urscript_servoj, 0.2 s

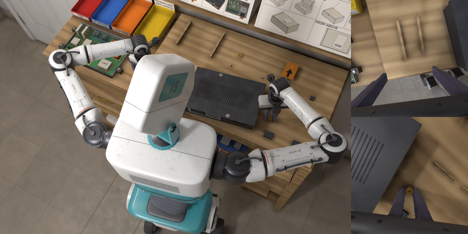R joints 89 66 -101 109 -95 79 25, 421 -329 27, 0 0 -100, 31 -95 0, 21. L joints 108 48 -111 107 -81 80 41, 444 224 106, 0 0 -100, -26 -97 0, 128. Torso joints 379. Base. Camera -311 -257 1448, 40 21 -89, 28 -95 -10
servoj([1.5481, 1.1516, -1.7633, 1.9005, -1.6495, 1.3727, 0.4402]) # right
rq_move(213) # right
servoj([1.8864, 0.8361, -1.9359, 1.8742, -1.4106, 1.3887, 0.7202]) # left
rq_move(0) # left
set_torso([0.379])
set_base([0.000, 0.000, 0.0000])

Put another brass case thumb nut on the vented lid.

servoj([1.5861, 1.1387, -1.7347, 1.9063, -1.6170, 1.4300, 0.4036]) # right
rq_move(223) # right
set_base([0.000, 0.000, 0.0001])
